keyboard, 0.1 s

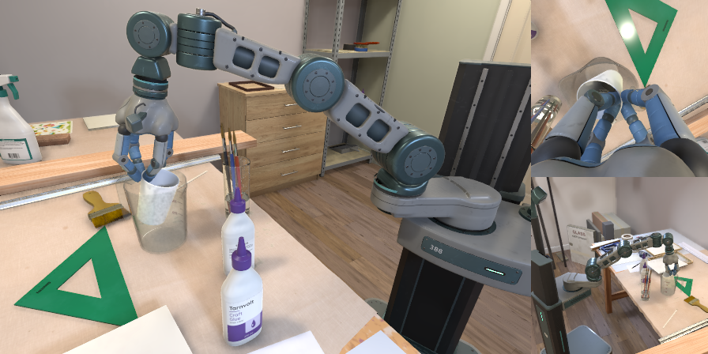R -240 274 570, -20 98 -2, -75 -15 64, 3, tips 0 -8 158, 15 0 157, 0 14 157, -11 0 158. Camera 441, 1 44 90, 100 -2 0

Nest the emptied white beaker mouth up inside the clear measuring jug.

> f7 s1 x3
